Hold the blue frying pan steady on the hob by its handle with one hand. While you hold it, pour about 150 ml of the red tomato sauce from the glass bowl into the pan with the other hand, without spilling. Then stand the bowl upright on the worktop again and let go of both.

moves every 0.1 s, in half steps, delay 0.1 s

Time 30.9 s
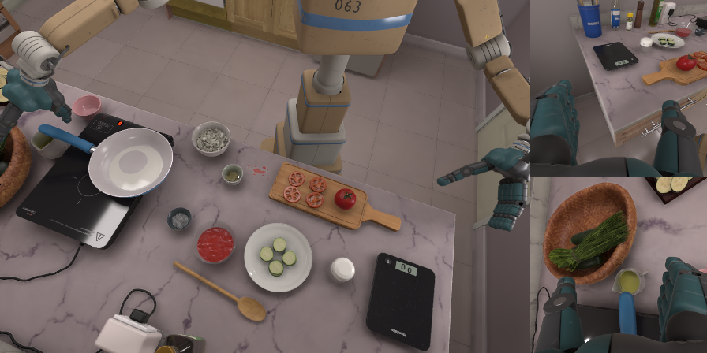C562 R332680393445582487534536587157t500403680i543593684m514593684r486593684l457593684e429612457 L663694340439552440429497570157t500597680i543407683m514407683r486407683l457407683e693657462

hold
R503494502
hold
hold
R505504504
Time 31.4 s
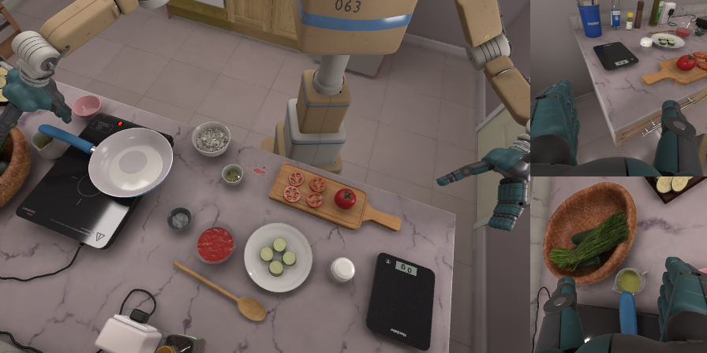C562 R332680392445582487534536587157t500403680i543593684m514593684r486593684l457593684e429612457 L663694340439552440429497570157t500597680i543407683m514407683r486407683l457407683e693657462

R505512504
R506526502
R506536502
R508542503
R506540502
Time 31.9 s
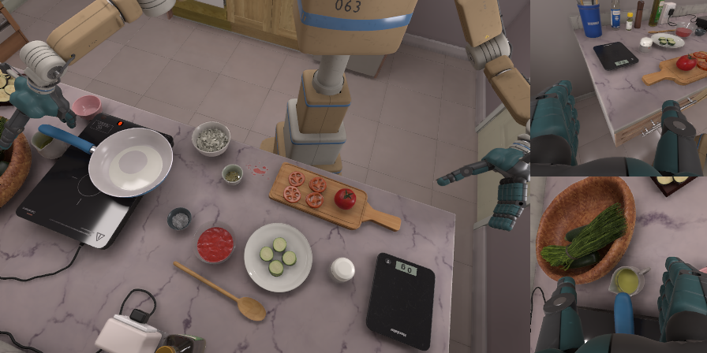C562 R332687392445582487534536587157t500403680i543593684m514593684r486593684l457593684e430616455 L663694340439552440429497570157t500597680i543407683m514407683r486407683l457407683e693657462

R506528502
R505518504
hold
hold
hold
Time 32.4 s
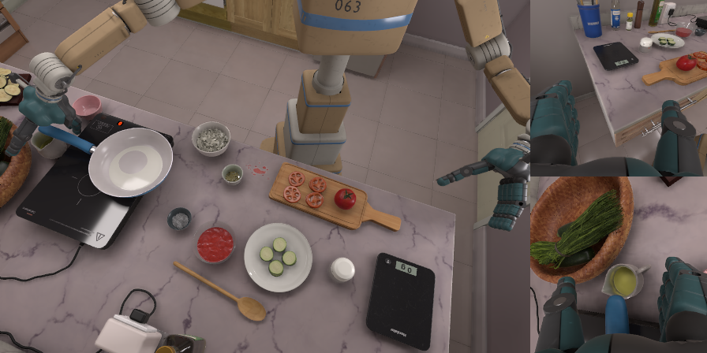C562 R333695392445582487534536587157t500403680i543593684m514593684r486593684l457593684e432621452 L663694340439552440429497570157t500597680i543407683m514407683r486407683l457407683e693657462

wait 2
R505496504
R508496503
R513494500
R518494499
R526494499
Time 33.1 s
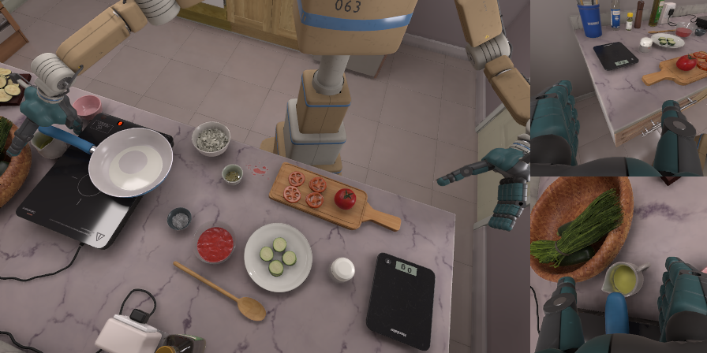C562 R334695392445582487534536587157t500403680i543593684m514593684r486593684l457593684e432621453 L663694340439552440429497570157t500597680i543407683m514407683r486407683l457407683e693657462

R529494502
R530494503
R535498504
R543498503
R549500505
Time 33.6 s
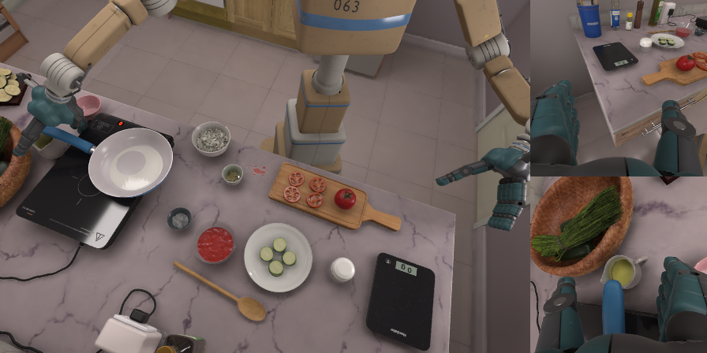C562 R338694391443581487531537588157t500403680i543591685m514591685r486591685l457591685e430620461 L663694340439552440429497570157t500597680i543407683m514407683r486407683l457407683e693657462

R553500503l500504498 L506500502
R556502502l500505498
R556504502l500506497
R557504501494512491500l500507497
R556504499l500508496
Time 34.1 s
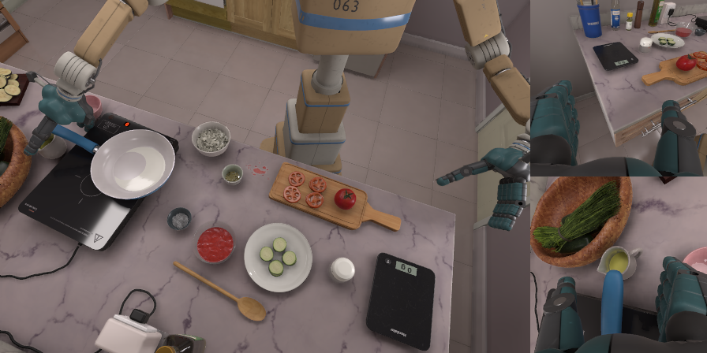C562 R346693393442580486527536589157t500403680i543590685m514590685r486590685l457589685e429616469 L663694340439552440429497570157t500597680i543407683m514407683r486407683l457407683e693657462

R554506498
R551506499l500509496
R544506498l500510496
R535506497l500510495
Rl500510495
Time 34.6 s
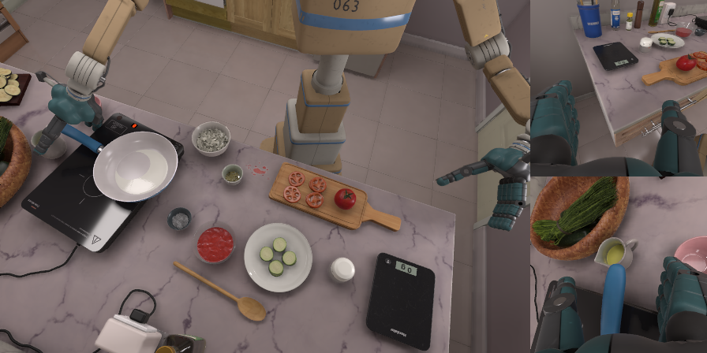C562 R351693393442580486527535590157t500403680i543591685m514591685r486591685l457591685e428614472 L663694340439552440429497570157t500597680i543407683m514407683r486407683l457407683e693657462

Rl500510495
Rl500510495
R521504496
hold
L503498502
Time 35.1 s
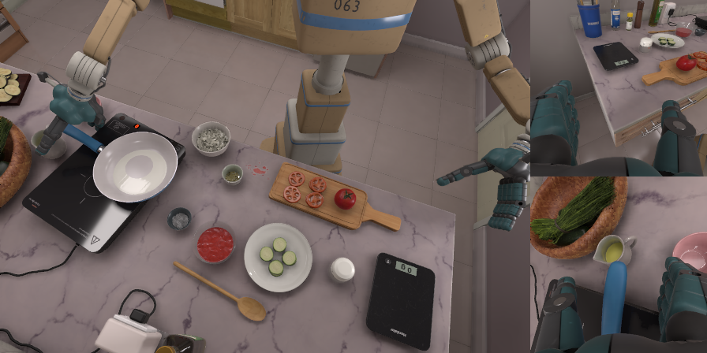C562 R353694393443581486528535589157t500403680i543593684m514593684r486593684l457593684e428614472 L663694340439552440429497570157t500597680i543407683m514407683r486407683l457407683e693657462

R521502496
R525502497
R534502498
R544502498494514495500
R552502497
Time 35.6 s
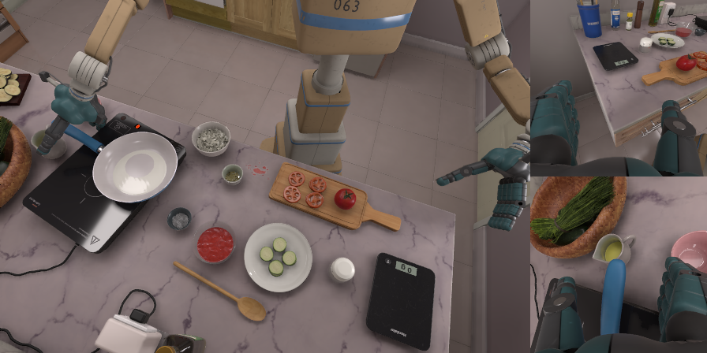C562 R354694393443581486528535589157t500403680i543593684m514593684r486593684l457593684e428613473 L663694340439552440429497570157t500597680i543407683m514407683r486407683l457407683e693657462

R560504497 L504498501
R564504498492516491500l500510495 L504498501
R565504497
R566506495492518491500
R568506494
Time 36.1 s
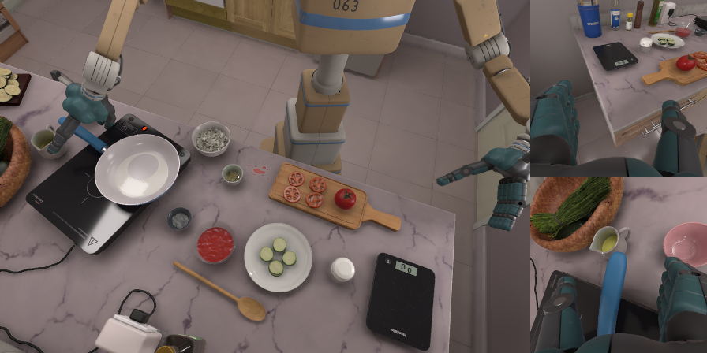C562 R361693394442580487528535590157t500403680i543592684m514592684r486592684l457592684e427610476 L663694340439552440429497570157t500597680i543407683m514407683r486407683l457407683e693657461

R568506494490520490500
R566508492l500511495
R569508492488520489500l500511495
R570508490488522489500l500512494
R571510489
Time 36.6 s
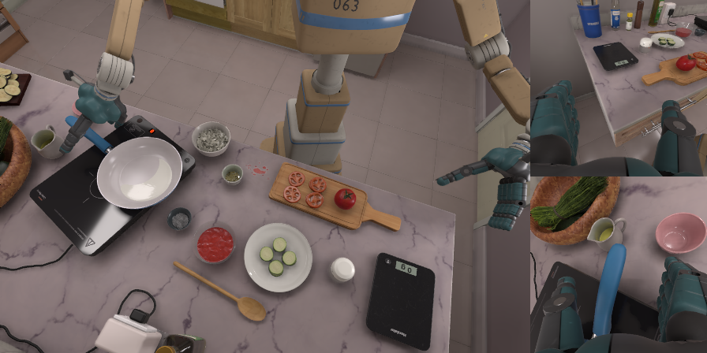C562 R370693395441580489528533590157t500403680i543592684m514592684r486592684l457592684e427608477 L663694340439552440429497570157t500597680i543407683m514407683r486407683l457407683e693657461

R571510489
R570510490486522489500
R570510490486524489500
R566510490
R556510489l500513493
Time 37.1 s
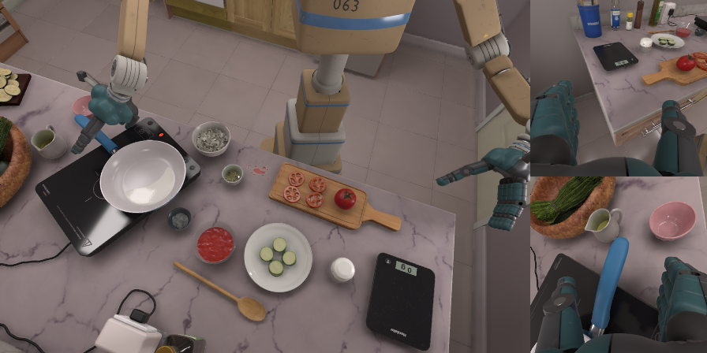C562 R378693394441580490529533590157t500403680i543592684m514592684r486592684l457592684e427609478 L663694340439552440429497570157t500597680i543407683m514407683r486407683l457407683e692657461

R547510491
R540510490l500513493
Rl500513493
hold
hold
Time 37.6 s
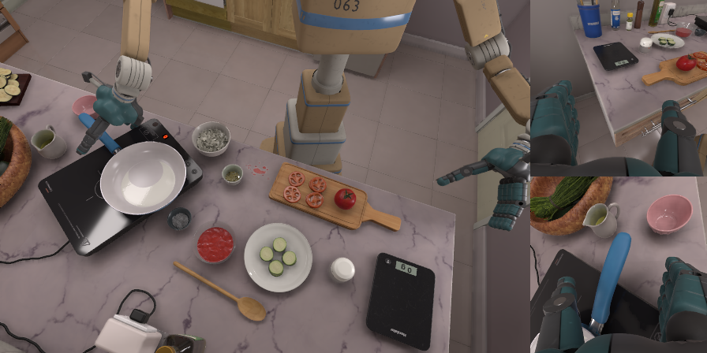C562 R382693394442581491531533589157t500403680i543594683m514594683r486594683l457594683e427610478 L663694340439552440429497570157t500597680i543407683m514407683r486407683l457407683e692657461

hold
hold
Rl500511494
hold
Rl500510495
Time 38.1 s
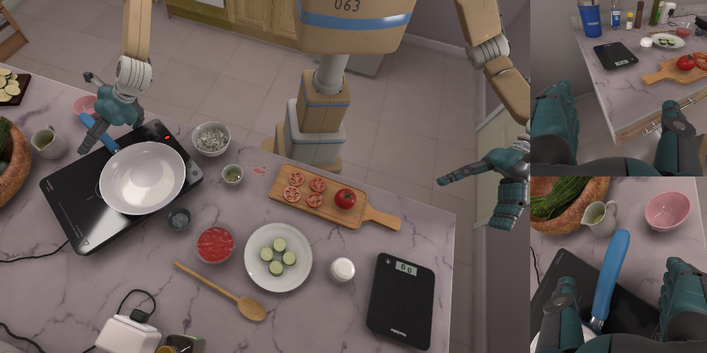C562 R383693394443582491533533589157t500403680i543595683m514595683r486595683l457595683e427610477 L663694340439552440429497570157t500597680i543407683m514407683r486407683l457407683e692657461

R523508493 L503498502
R527508491
R534508491l500509495
R543508490488516496500
R547508491l500508496
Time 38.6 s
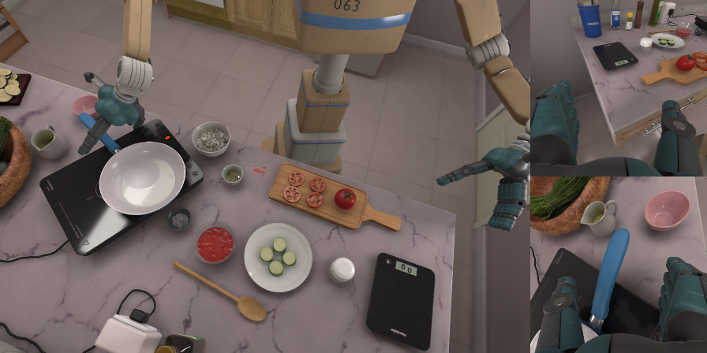C562 R384693394443581491533533589157t500403680i543595683m514595683r486595683l457595683e427611477 L663694341439552440429497570157t500597680i543407683m514407683r486407683l457407683e692657461

R547508491
R544508491486518495500 L504500501
hold
L502498501
hold
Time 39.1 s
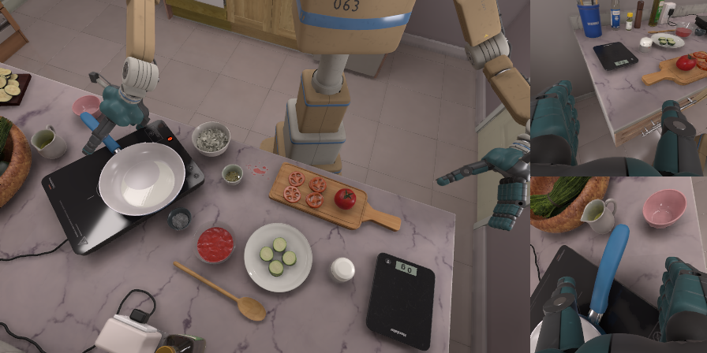C562 R387693394442581492532533589157t500403680i543593683m514593683r486593683l457593683e428612478 L663694341439552440429497570157t500597680i543407683m514407683r486407683l457407683e692657461

L502498501
R526508489
hold
L502498501
Rl500508496
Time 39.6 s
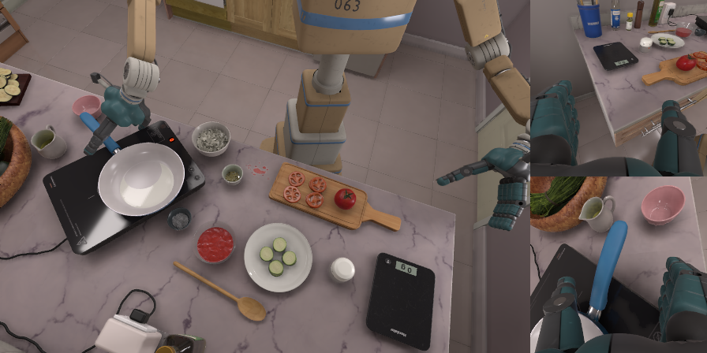C562 R388693394443582492534533588157t500403680i543594683m514594683r486594683l457595683e428612477 L663694340439552440429497570157t500597680i543407683m514407683r486407683l457407683e692657461

R519506492t500504500i500495501m500495501r500495501l500499499
R512506497t500510500i500489500m500489500r500489500l500490500
R503502502t500511499i500487500m500487500r500487500l500487500
R490496510t500510499i500488500m500488500r500488500l500488500
R478484513t500510499i500487500m500487500r500487500l500487500
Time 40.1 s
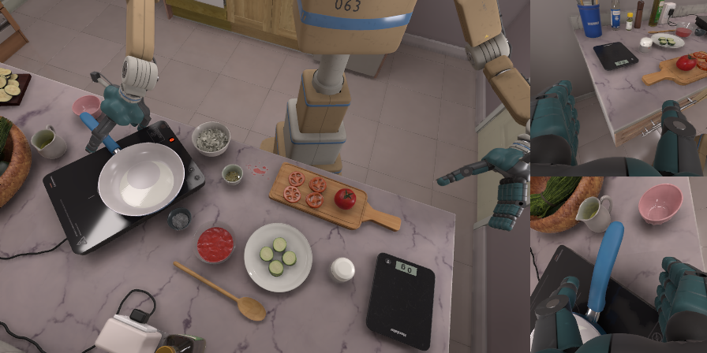C562 R388694395444582492536533587150t500411681i543587683m514587683r486587683l457587683e427611478 L663694340439552440429497570157t500597680i543407683m514407683r486407683l457407683e692657461

R472462514t500510500i500486501m500486501r500486501l500486501
R479450512498510496500t500511499i500487500m500487500r500487500l500487500
R492446497506512489500t500511499i500487500m500487500r500487500l500487500 L501496506
R502448484510516483500t500511499i500488500m500488500r500488500l500488500 L502498504
R509460472514520478500t500511500i500487500m500487500r500487500l500487500
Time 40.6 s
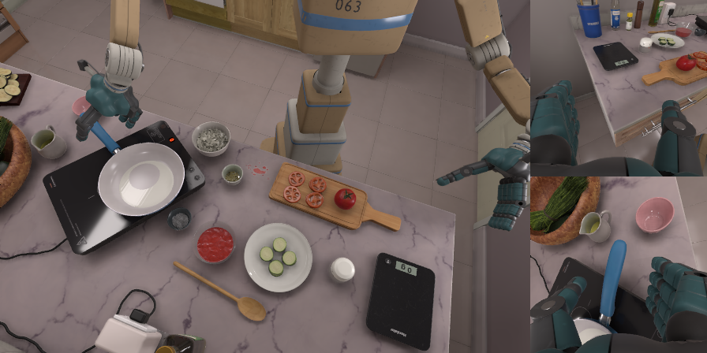C562 R383684395448585496545531583114t500427680i543566683m514566683r486566683l457566683e425594475 L663694340439552440429497570157t500597680i543407683m514407683r486407683l457407683e692657462

R513474462514520475500t500512500i500487500m500487500r500487500l500487500 L503498502
R516482462514518475500t500513500i500488500m500488500r500488500l500488500 L503498502
R517482468514518478500t500512500i500495500m500495500r500495500l500495500
R518484473513516480500t500512500i500495500m500495500r500495500l500495500
R514488481511512486500t500504500
